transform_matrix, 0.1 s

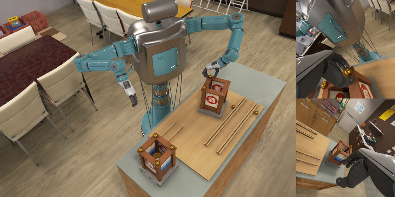R 400 -361 1155, 0 0 -100, 100 0 0, 46, tips 15 16 124, 21 77 125, 5 77 125. L 361 220 1054, 0 1 -100, 64 77 1, 32, tips 15 -23 124, 23 -70 125, 6 -71 125. Base. Camera 1279 -565 2101, -65 22 -73, 42 90 -10
right matrix: -0.002 1.000 0.001 0.400 1.000 0.002 0.003 -0.361 0.003 0.001 -1.000 1.155; gripper: 0.046; thumb: 0.015 0.016 0.124; index: 0.021 0.077 0.125; middle: 0.005 0.077 0.125
left matrix: -0.767 0.642 0.001 0.361 0.642 0.767 0.011 0.220 0.006 0.009 -1.000 1.054; gripper: 0.032; thumb: 0.015 -0.023 0.124; index: 0.023 -0.070 0.125; middle: 0.006 -0.071 0.125
base: 0.000 0.000 0.000

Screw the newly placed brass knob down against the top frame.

right matrix: -0.002 1.000 0.002 0.400 1.000 0.002 0.002 -0.361 0.002 0.002 -1.000 1.156
left matrix: -0.977 0.211 -0.006 0.359 0.211 0.977 0.009 0.220 0.008 0.008 -1.000 1.054; gripper: 0.028; thumb: 0.015 -0.026 0.124; index: 0.023 -0.068 0.125; middle: 0.006 -0.070 0.125
